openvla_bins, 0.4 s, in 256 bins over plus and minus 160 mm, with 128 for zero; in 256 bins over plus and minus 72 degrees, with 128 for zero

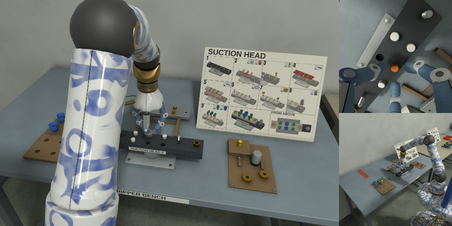R -64 49 849, -1 81 59, 9 -59 80, 33, tips 0 -24 147, 21 12 147, -21 12 147. Base. Camera 1494, 1 -81 -59

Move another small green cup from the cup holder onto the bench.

86 101 122 128 132 132 61 128 128 128 128 128 128 128 128 128 128 128 128
